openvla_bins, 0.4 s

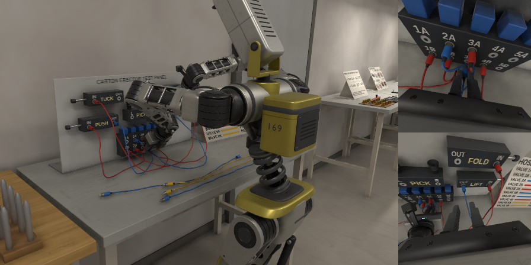R -89 -138 1461, -36 46 81, 66 -49 57, 24. L -231 72 1487, -54 52 67, 70 -17 70, 13. Base. Camera 526, 2 -96 -27

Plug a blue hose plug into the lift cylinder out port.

128 128 128 128 128 128 55 128 126 129 126 134 127 1 128 128 128
